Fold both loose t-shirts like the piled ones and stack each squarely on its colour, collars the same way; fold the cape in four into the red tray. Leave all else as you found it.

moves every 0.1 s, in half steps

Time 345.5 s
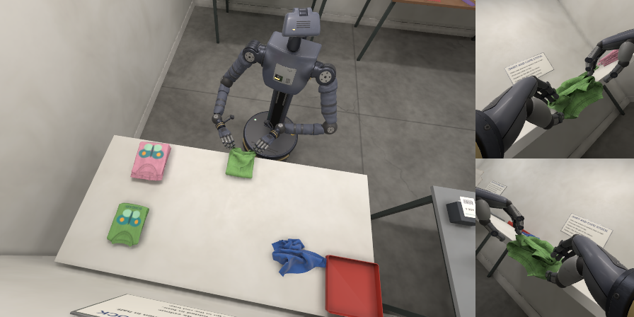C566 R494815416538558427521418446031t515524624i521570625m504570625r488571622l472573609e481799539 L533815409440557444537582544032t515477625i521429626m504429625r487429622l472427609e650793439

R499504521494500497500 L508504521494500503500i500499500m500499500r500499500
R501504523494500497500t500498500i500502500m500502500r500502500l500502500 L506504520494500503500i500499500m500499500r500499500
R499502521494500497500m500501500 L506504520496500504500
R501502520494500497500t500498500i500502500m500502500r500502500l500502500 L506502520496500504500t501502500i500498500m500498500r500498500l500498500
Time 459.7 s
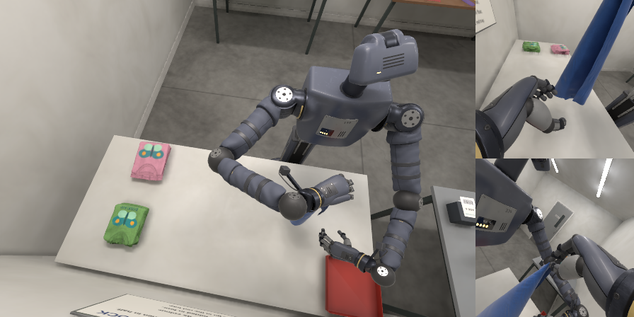C566 R583665300553582522576443532000t515545622i521556625m504555624r488551622l472553609e488674325 L603741273502571571600502495055t515488624i521418625m504418625r487417621l472415610e671711299

R504498504500494500500e507498493 L469484518493524499500t500501500m500499500l500499500
R503500503500496500500e504498496 L469484518493524499500
R503500503500496500500 L471488519494522497500
L481490512496514499500
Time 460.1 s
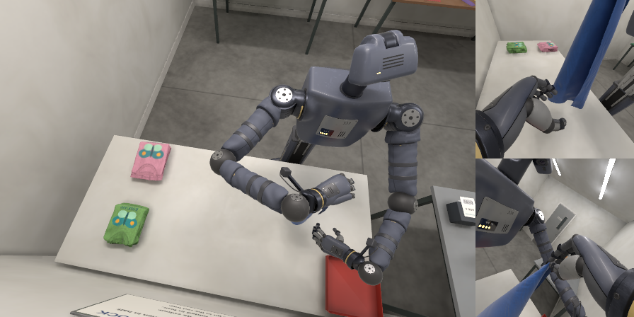C566 R584664301552582524574443535000t515545622i521556625m504555624r488551622l472553609e490674323 L597738276515574565597500477056t515489624i521418625m504417625r487417621l472414610e664708296

hold
L503500500
hold
hold
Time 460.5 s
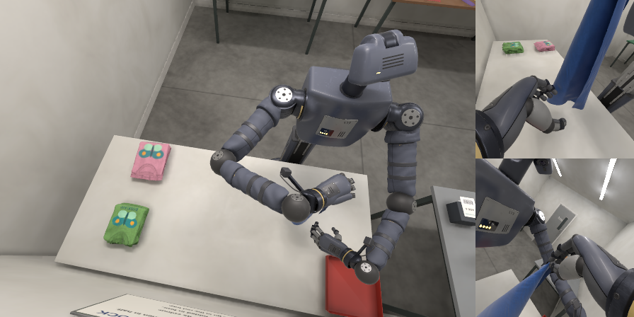C566 R584664301552582524574443535000t515545622i521556625m504555624r488551622l472553609e490674323 L597738277517574565597499475056t515489624i521418625m504417625r487417621l472414610e663708296

hold
L497500500
hold
hold
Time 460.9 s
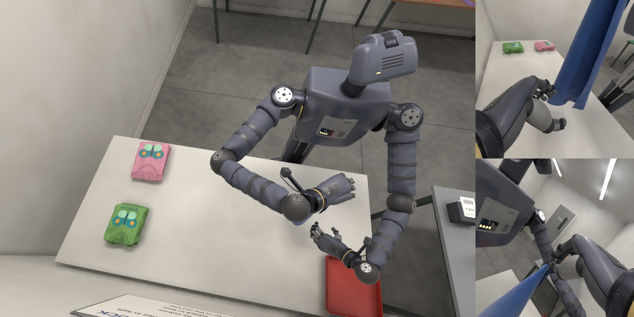C566 R584664301552582524574443535000t515545622i521556625m504555624r488551622l472553609e490674323 L596738277517574565597500475056t515489624i521418625m504417625r487417621l472414610e663708296

hold
L499506510503506500500m500501500l500501500
L498510520507510498500t500499500i500501500r500501500l500502500
L496512524508512497500l500501500
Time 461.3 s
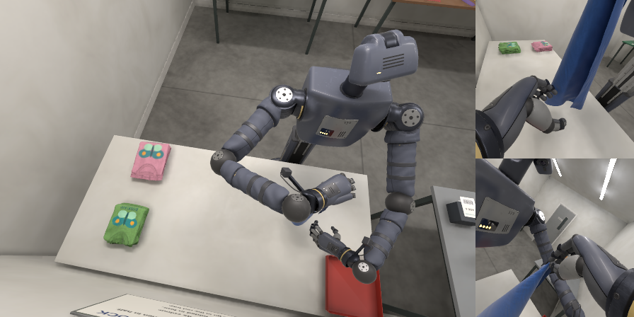C566 R584664301552582524574443535000t515545622i521556625m504555624r488551622l472553609e490674323 L596739279520573566596500472056t515489624i521418625m504418625r487417621l472415610e661709296

L496512524507512498500l500501500e493498499
L498512526506512497500t501494500i500503500m500502500e496494496
L499512524506512497500t500498500i500502500r500502500l500502500e494496497
L498512526507512498500t500495500i500503500e490500499
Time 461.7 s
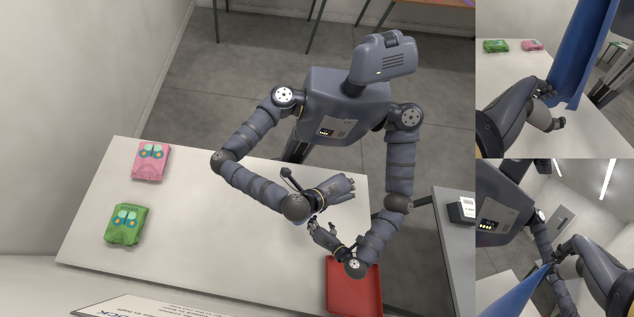C566 R584664301552582524574443535000t515545622i521556625m504555624r488551622l472553609e490674323 L596742284527569567593499463050t515485624i521420625m504419625r487418621l472417610e660708296

L496510524508512497500t500500501i499500500e489500500
L496510524507512496500m500501500e489498498
L498510523506512497500t500501500e490498499
L500506514
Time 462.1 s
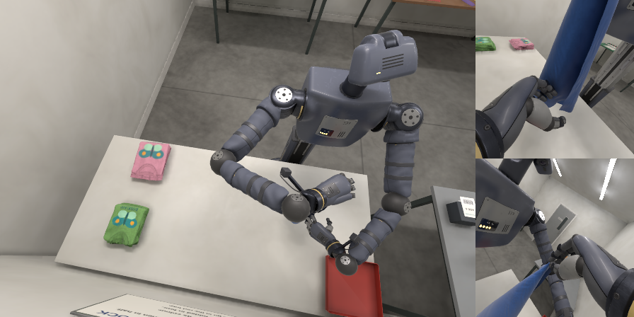C566 R584664301552582524574443535000t515545622i521556625m504555624r488551622l472553609e490674323 L596744289535565568589499455050t515485625i520420625m504420625r487420621l472418610e657708296

L500502506i501500500
hold
hold
hold
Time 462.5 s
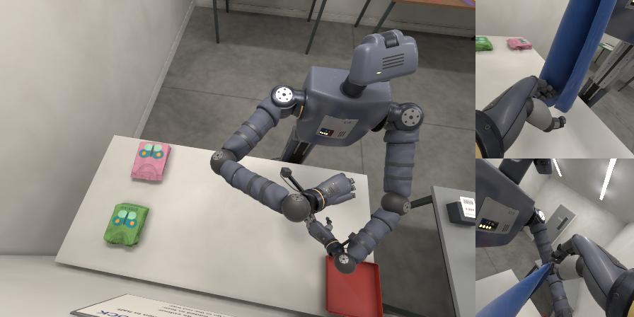C566 R584664301552582524574443535000t515545622i521556625m504555624r488551622l472553609e490674323 L596744290535565568589500454049t515485624i521420625m504421625r487420621l472418610e657708296

hold
L500500500
hold
hold
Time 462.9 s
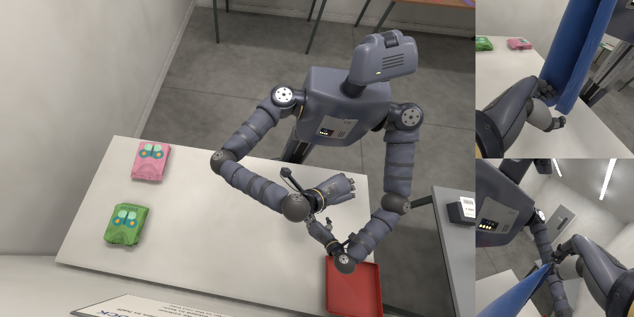C566 R584664301552582524574443535000t515545622i521556625m504555624r488551622l472553609e490674323 L596744290535565568589500454049t515485624i521421625m504421625r487420621l472418610e657708296

hold
hold
hold
hold
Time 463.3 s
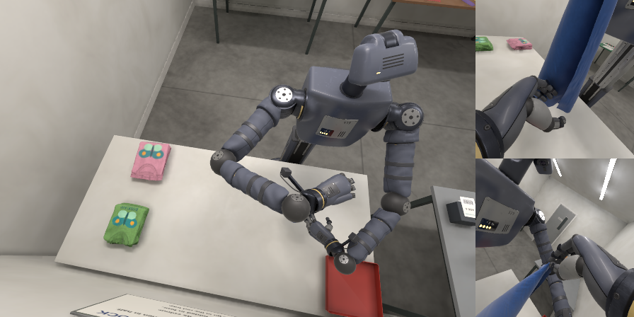C566 R584664301552582524574443535000t515545622i521556625m504555624r488551622l472553609e490674323 L596744290535565568589500454049t515485624i521421625m504421625r487420621l472418610e657708296

hold
hold
hold
hold
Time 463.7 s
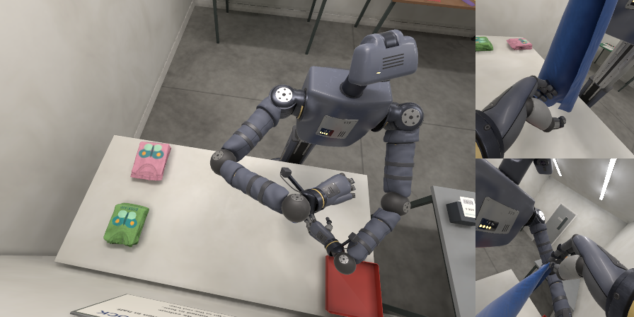C566 R584664301552582524574443535000t515545622i521556625m504555624r488551622l472553609e490674323 L596744290535565568589500454049t515485624i521421625m504421625r487420621l472418610e657708296

hold
hold
hold
hold
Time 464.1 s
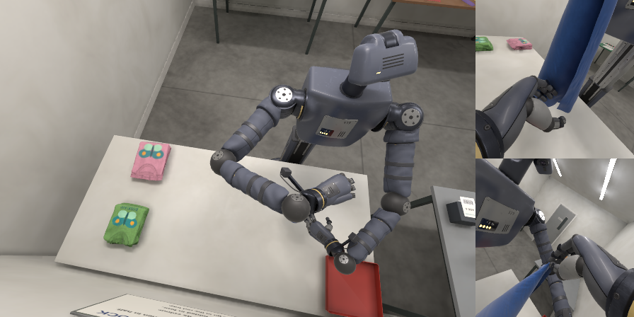C566 R584664301552582524574443535000t515545622i521556625m504555624r488551622l472553609e490674323 L596744290535565568589500454049t515485624i521421625m504421625r487420621l472418610e657708296

hold
hold
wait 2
L503504506t500499500i500502500m500502500r500502500
L503510511499502501500t500496500m500501500r500506500l500506499e511500500
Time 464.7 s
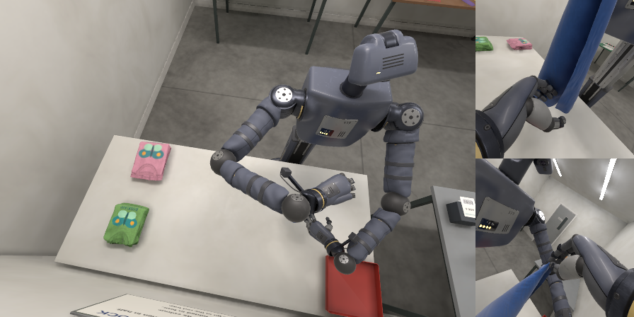C566 R584664301552582524574443535000t515545622i521556625m504555624r488551622l472553609e490674323 L596745290535565568589500454049t515485624i521421625m504421625r487420621l472418610e657708296

L506512514t500498500i500503500m500503500r500503500l500501499e514500500
L506512514499502501500t500496500m500501500r500505500l500506500
L506512514497502503500t500498500i500503500m500503500r500501500l500501500
L505512513t500496500m500501500r500504500l500505500
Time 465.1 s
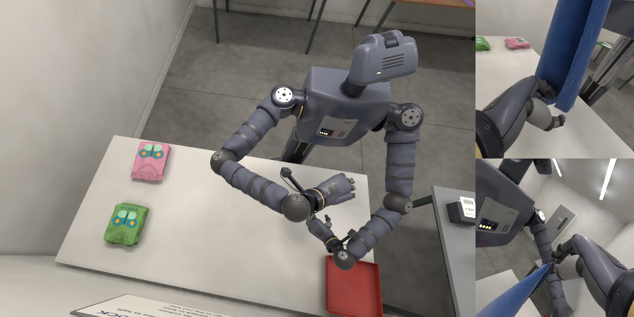C566 R584664301552582524574443535000t515545622i521556625m504555624r488551622l472553609e490674323 L597747293536566566588500452043t515482624i521424625m504423625r487425621l472423609e660709297

L505512513497502500500t500498500i500503500m500503500r500501500l500501500
L503512514497502500500t500496500m500501500r500504500l500504500
L505512513499502501500t500499500i500503500m500503500r500501500l500501500
L505510513499502501500t500496500m500501500r500504500l500504500
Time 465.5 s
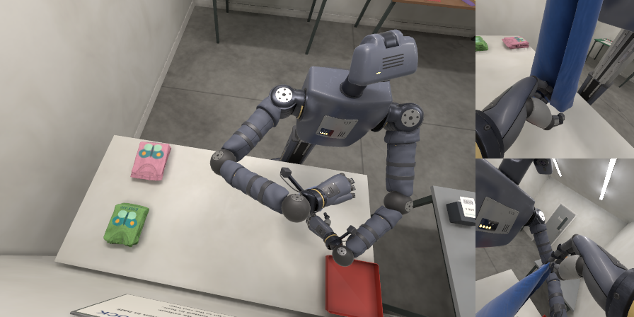C566 R584664301552582524574443535000t515545622i521556625m504555624r488551622l472553609e490674323 L598750296536567565587500451037t515478624i521427625m505426625r487428621l472426609e662711298

L503506508t500491498i500504499m500503499r500503500l500503500
Lt500501500i499500500m499501500r500499500l500499500
Lt500503500i500499500
hold
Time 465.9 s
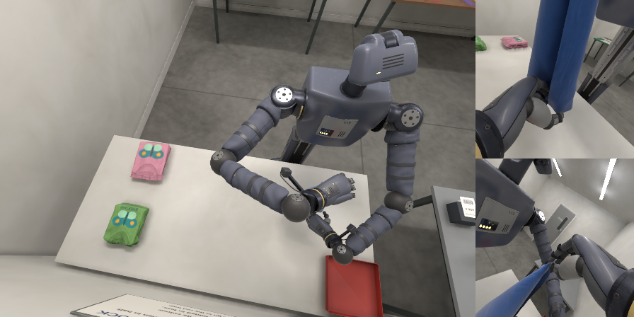C566 R584664301552582524574443535000t515545622i521556625m504555624r488551622l472553609e490674323 L598751297536568564587500451033t515476624i521428625m504428625r487429621l472427609e663711298

hold
hold
hold
hold
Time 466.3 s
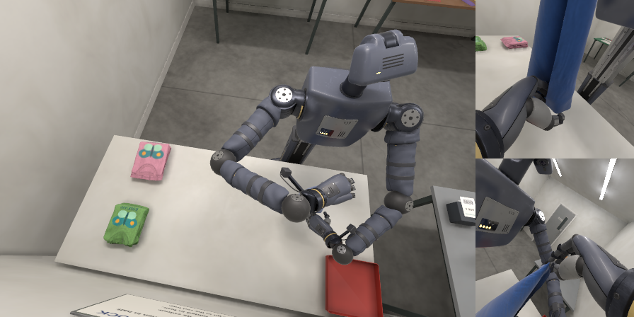C566 R584664301552582524574443535000t515545622i521556625m504555624r488551622l472553609e490674323 L598751297536568564587500451036t515478624i521428625m504427625r487428621l472426609e663711298

hold
hold
hold
Lt500499500r500505500l500505500
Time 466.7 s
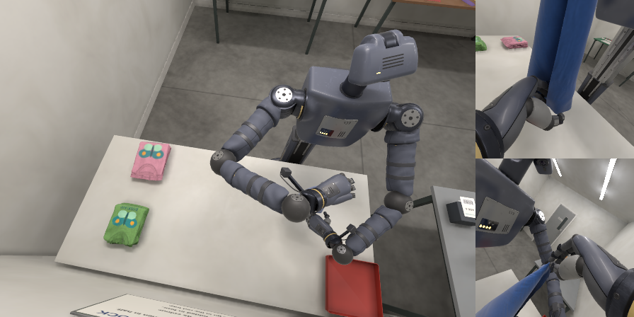C566 R584664301552582524574443535000t515545622i521556625m504555624r488551622l472553609e490674323 L598751297536568564587500451036t515478624i521428625m504427625r487428621l472426609e663711298

Lt500494500i500502500m500502500
L500500500t500499500i499500500m500501500r500504500
Lt500494499i500503500m500502500r500502500
Lt500501500i500502500r500497500l500497500
Lt500496500r500501500l500501500
Lt500500501i500502500m500503500r500499500l501500500
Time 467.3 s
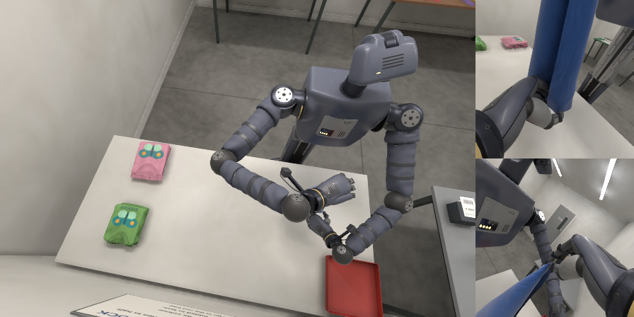C566 R584664301552582524574443535000t515545622i521556625m504555624r488551622l472553609e490674323 L598751297536568564587500451028t515474624i521431625m504430625r487432621l472430609e663711298

Lt500498500i500501500m500501500r500504500l500504500
Lt500493498i500504499m500503499r500504500l500504500
Lt500501500i500501500m500501500r500499500l500499500
Lt500501500i500499500r500502500l500502500
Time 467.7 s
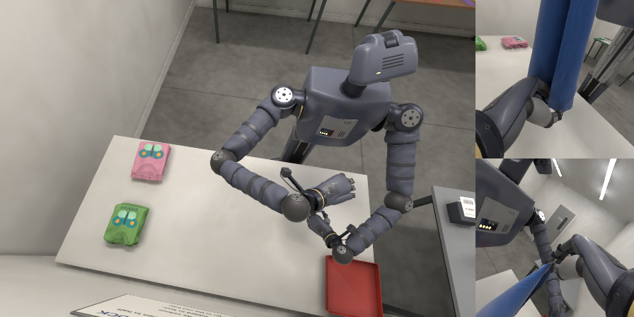C566 R584664301552582524574443535000t515545622i521556625m504555624r488551622l472553609e490674323 L598751297536568564587500451023t515471624i521433625m504432625r487434621l472432609e663711298

L499500499t500498500i500500501m500501500
Lt501490498i500504499m500502499
L499500501t500500501i500502500m500502500r500499500l500499500
Lt500501500r500502500l500502500
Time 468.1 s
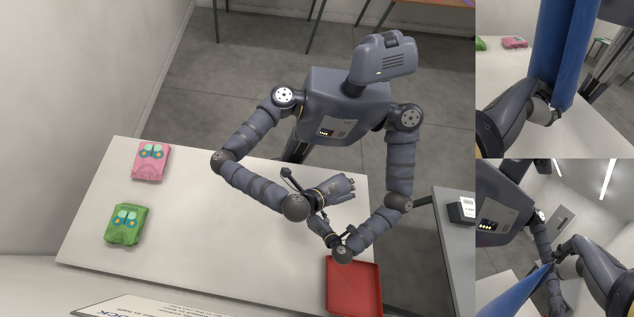C566 R584664301552582524574443535000t515545622i521556625m504555624r488551622l472553609e490674323 L598751297536568564587500451018t516467624i521435625m504434625r487435621l472433609e663711298

Lt500497499i500502500m500502500r500503500
Lt500502500i500500501m501500500r500502500l500502500
Lt500498500i500501500r500501500l501501500
Lt499503501i500501500m500502500r500498500l500499500
Lt500499500m500501500r500502500l500502500
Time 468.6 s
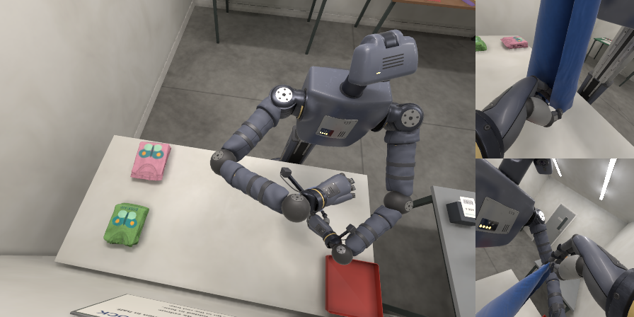C566 R584664301552582524574443535000t515545622i521556625m504555624r488551622l472553609e490674323 L598751297536568564587500451017t515468624i521436625m504435625r487437621l472435609e663711298

L500500500t500493498i500504499m500502499
Lt500500501i500499500m500499500
Lt500496499i500502500m500501500
L500500500t501493498i500503499m500502500r500501500l500501500
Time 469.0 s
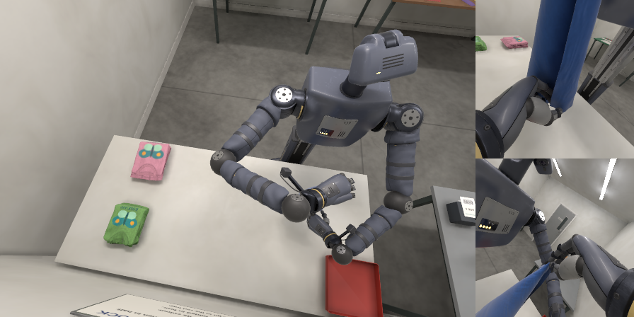C566 R584664301552582524574443535000t515545622i521556625m504555624r488551622l472553609e490674323 L598751297536568564587500451013t515465623i521437625m504436625r487440621l472438609e663711298

Lt501489496i500506498m500504499r500501500
Lt499504502i500501501m500502501r500499500l500499500
Lt499505502i500498501m500499500r500501500l500501500
Lt500501501i500500501m500499500
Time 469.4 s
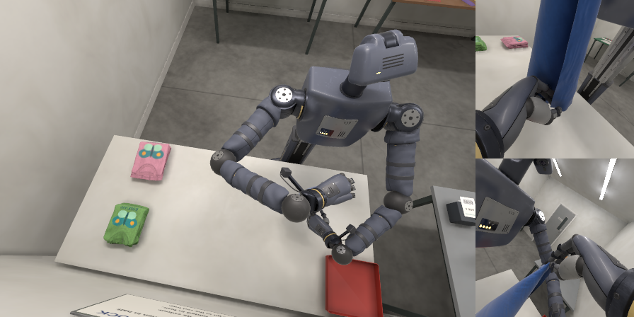C566 R584664301552582524574443535000t515545622i521556625m504555624r488551622l472553609e490674323 L598751297536568564587500451010t515464623i521439625m504438625r487440622l472438609e663711298

L500500500t501494498i500503499m500502499r500504500l500504500
Lt500502501i500502501m500502501r501500500l501500500
L497500500m500503501r500499500
Lt500501501i499500500m500499500r500501500l500501500
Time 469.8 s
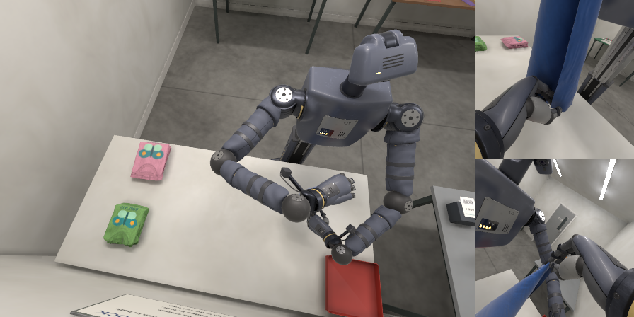C566 R584664301552582524574443535000t515545622i521556625m504555624r488551622l472553609e490674323 L598751297536568564587500451008t515464624i521441626m504440625r488441622l473439609e662711298

L500500500t501491498i500505498m500501499r500504500l500503500
Lt500501501i500500499m500501500r500499500l500499500
Lt499502501i500501501m500503501r500501500l500501500
Li500497501m500499501r500501500l500502500
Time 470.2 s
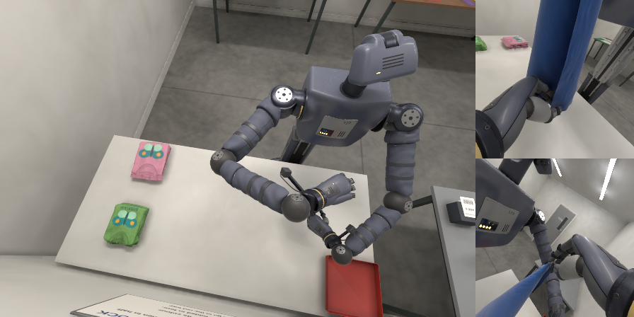C566 R584664301552582524574443535000t515545622i521556625m504555624r488551622l472553609e490674323 L598751296536568564587500451005t515462624i521443625m504441625r487442622l472440609e662711298

Lt500495499i500502500m500500499r500504500l500504500
Lt500501500i500501500m500502500r501500500l501500500
Lt500497500i500504500m500505500r500504500l500504500
Lt500497500i500504500r500505500l500505500
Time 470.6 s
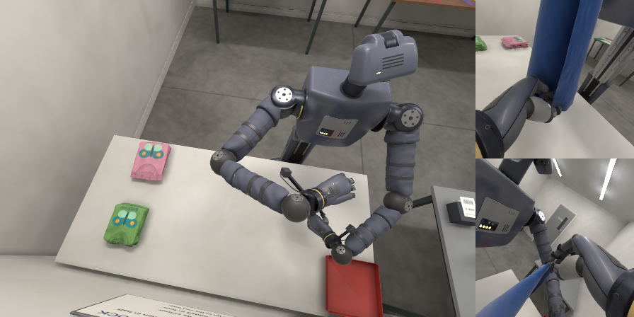C566 R584664301552582524574443535000t515545622i521556625m504555624r488551622l472553609e490674323 L598751296536568564587500451001t515461624i521445625m504444625r488446622l472444609e662711298

L499502499t500496500i500505500m500505500
Lt500496500i500505500m500505500r500505500l500506500
L499500501t500495500i500506499m500505500r500504500
Lt500494500i500507499m500506500
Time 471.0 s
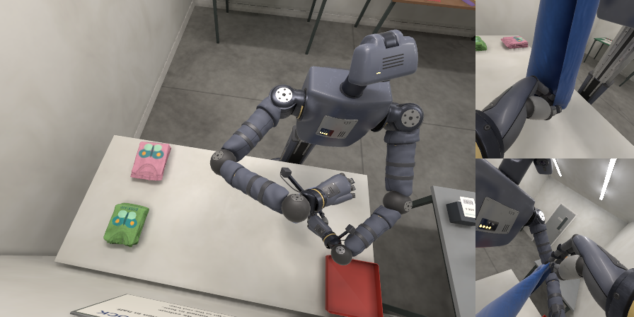C566 R584664301552582524574443535000t515545622i521556625m504555624r488551622l472553609e490674323 L598751296536568564587500451000t515460626i521447626m504448626r487452622l472451610e662711298

Lt500496499i500504499m500502499
Lt501490497i499507498m500503498
Lt501484494i499510496m500505497
Lt501480493i499512496
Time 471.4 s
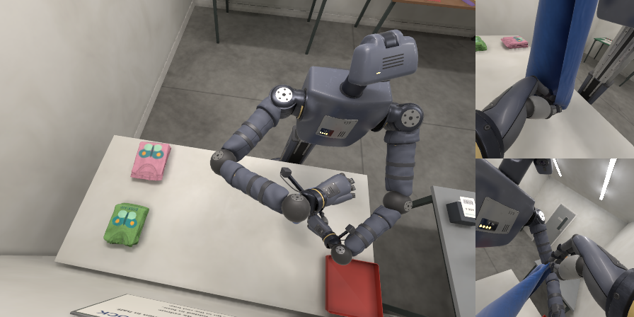C566 R584664301552582524574443535000t515545622i521556625m504555624r488551622l472553609e490674323 L598751296536568564587500451000t515460626i522448626m504450625r488453622l472451609e662712298

hold
Lm501504498
hold
hold
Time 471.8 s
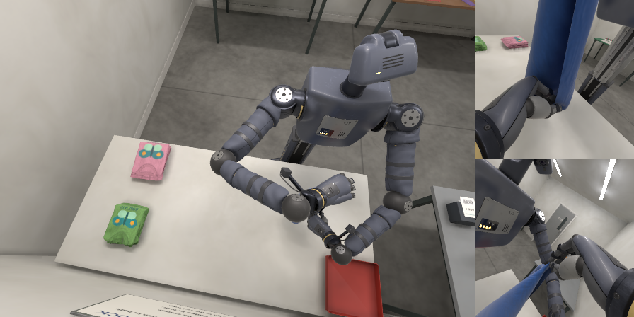C566 R584664301552582524574443535000t515545622i521556625m504555624r488551622l472553609e490674323 L598751296536568564587500451000t516459625i523448626m504450625r488453622l472451609e662712298

hold
B499500500
B491500500
B478500500
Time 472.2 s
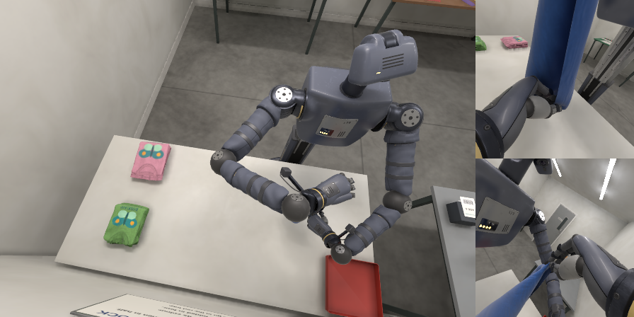C566 R584665302552582525574443535000t515545622i521556625m504555624r488551622l472553609e490674325 L598752298536567564587500451000t516459625i523448626m504450625r488453622l472451609e662711299

B464500500
B453500500
L503494517 B444500500
B440500499
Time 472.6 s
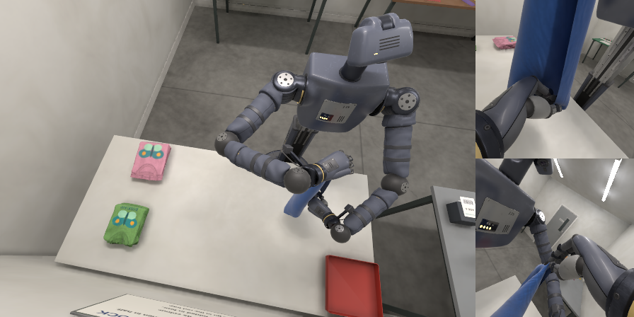C566 R587664324552582525574443535000t515545622i521556625m504555624r488551622l472553609e493674343 L601751320536568564587500451000t516459625i523448626m504450625r488453622l472451609e665712318

B440500499
B445500499
L498504490500500500500 B454500500
B465500500
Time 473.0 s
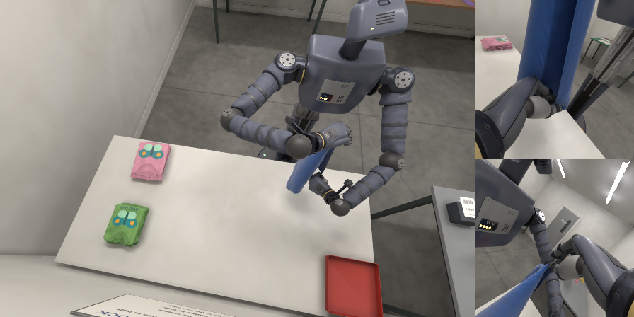C566 R591664347552582524574443535000t515545622i521556625m504555624r488551622l472553609e497674367 L605751342536568563587500451000t516459625i523448626m504450625r488453622l472451609e669712341

B479500500
B492500500
hold
hold
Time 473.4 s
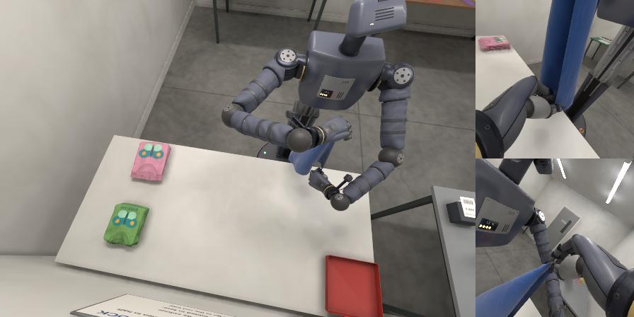C566 R591664350552582524574443535000t515545622i521556625m504555624r488551622l472553609e498674372 L605751346536568564587500451000t516459625i523448626m504450625r488453622l472451609e670711347

hold
hold
hold
hold
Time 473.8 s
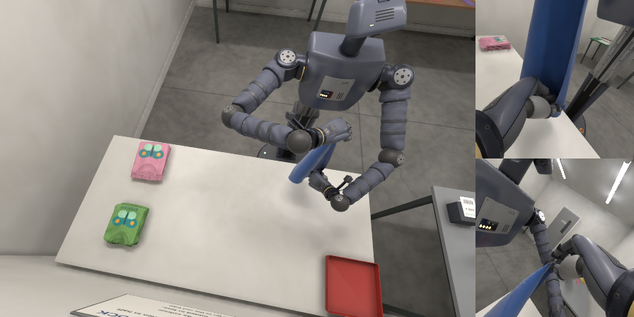C566 R591664350552582524574443535000t515545622i521556625m504555624r488551622l472553609e498674372 L605751346536568564587500451000t516459625i523448626m504450625r488453622l472451609e670711347

R483504492500510500500 L507490484499492501500
R464508483500520500500 L513480468496486504500
R457508481500524500500 L516474463495484506500
R457506484500522500500 L515472467495484506500
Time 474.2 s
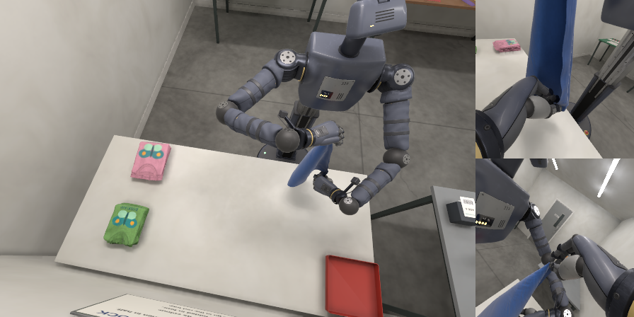C566 R584666346554582517578443524000t515545622i521556625m504555624r488551622l472553609e492675378 L607747339528571565591501459000t516459625i523448626m504450625r488453622l472451609e674710346

R459504486500522500500 L513474468496482504500
R460506484500522500500 L515474467496482504500
R460508481500524500500 L513476466495484506500
R461508480500524500500e469496545 L512476464495484506500
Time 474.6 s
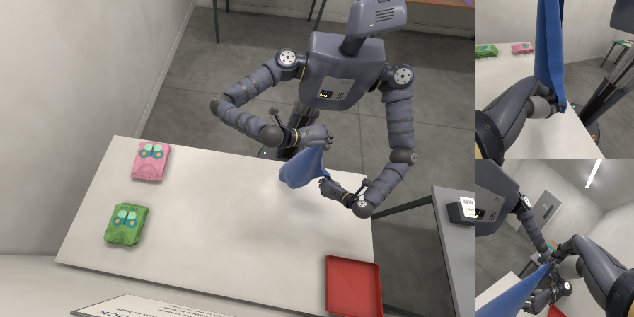C566 R576667342557582507581443511000t515545622i521556625m504555624r488551622l472553609e485676386 L610742332517574565596504471000t516459625i523448626m504450625r488453622l472451609e680708346

R460508481500522500500e473494540 L507476466496484504500
R460508481500522500500e477494536 L508476469496484504500
R461508480500524500500 L505476469495484506500
R463506478500524500500 L503474467495482506500
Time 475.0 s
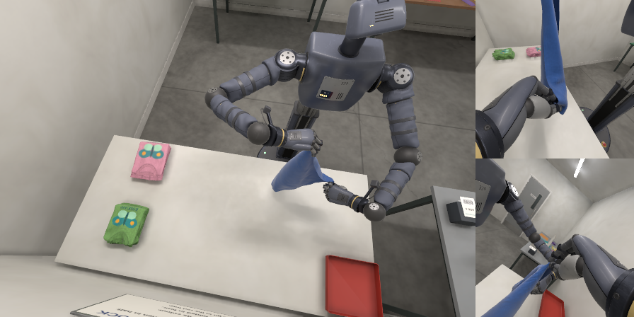C566 R567669337557582498582443496000t515545622i521556625m504555624r488551622l472553609e480675395 L611737325506577563598507483000t516459625i523448626m504450625r488453622l472451609e683705346

R463508478500522500500 L502474469496482504500
R464510477499522501500 L499476469496484504500
R464510477499522501500 L495476470492482506500
R462510476500522500500 L495474470490480505500
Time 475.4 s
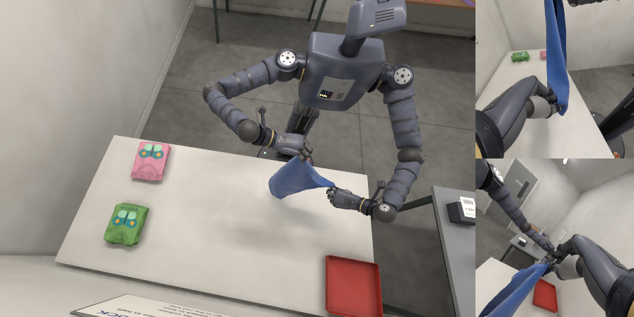C566 R559671332556582488580443483000t515545622i521556625m504555624r488551622l472553609e477675401 L610731318494580560599510496000t516459625i523447626m504450625r488453622l472451609e686704345

R462508476500522500500 L495474470490480505500e520484499
R462510476501520501500 L495474470487480505500e518488501
R462510473501520501500 L495474470487480505500e517492502
R462512473500522500500 L493476469490480505500e514492502
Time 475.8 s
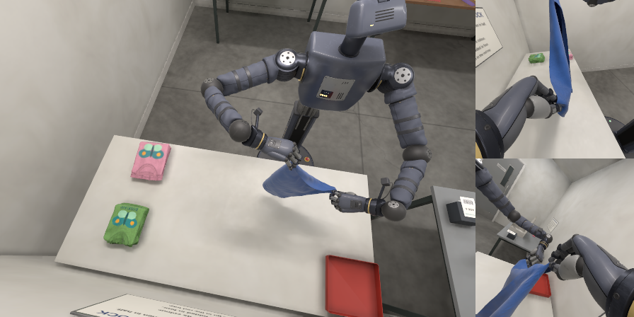C566 R551673326553582480577443470000t515545622i521556625m504555624r488551622l472553609e475675406 L608726311483584551599513510000t516458625i523447626m504450625r488453622l472451609e690701346

R462512473499522501500 L492474471490480505500
R462512473500520503500 L492474471490480505500
R462510470501520501500 L493474469487478505500
R462510470500520500500 L492474468487478505500
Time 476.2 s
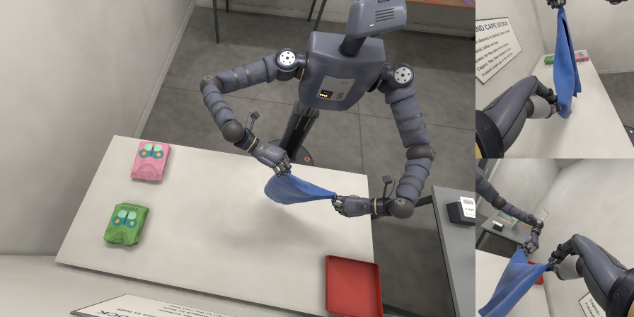C566 R542676319549583473572444459000t515545622i521556625m504555624r488551622l472553609e474674410 L606720304473587541595518524000t516458625i523447626m504450625r488453622l472451609e692700346

R464512469499522501500 L492476471490480505500
R465512470500522503500 L492476471490480505500
R465512470501522501500 L491476469487480505500
R467510471500520500500 L492478471489482503500
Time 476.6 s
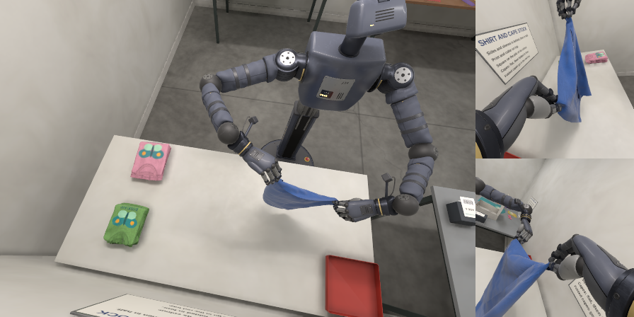C566 R534679312543583465565445447000t515545622i521556625m504555624r488551622l472553609e473674411 L604715296465589529590523536000t516458625i523447626m504450625r488453622l472451609e694698346

R480506484500512500500 L495486482494488503500
R494502495
hold
hold
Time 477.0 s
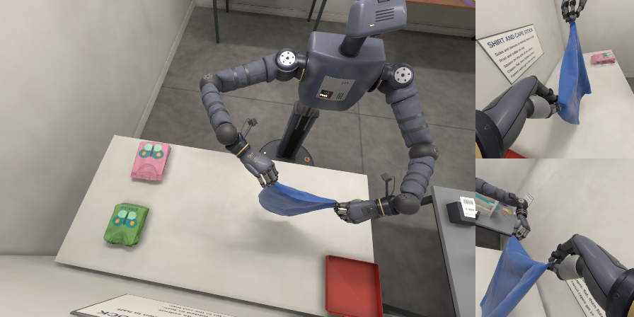C566 R533679311542583464563445445000t515545622i521556625m504555624r488551622l472553609e473674412 L603714295463589526589525539000t516458625i523447626m504450625r488453622l472451609e694698346

hold
hold
R487504488500508500500 L495490487496492502500
R474510472500518500500 L491482475490484505500
